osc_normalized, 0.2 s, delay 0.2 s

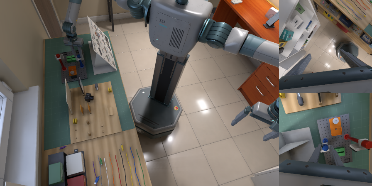R 264 -649 898, 0 -1 -100, 43 -90 1, 37. L 433 532 1218, 0 0 -100, 0 -100 0, 128. Base. Camera 930 214 1928, -49 -23 -84, -48 87 5

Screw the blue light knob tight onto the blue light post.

[0.001, 0.003, 0.004, 0.000, 0.001, 0.670, 0.43, 0.000, 0.000, 0.000, 0.000, 0.000, 0.000, -1.00, 0.000, 0.000, 0.000]
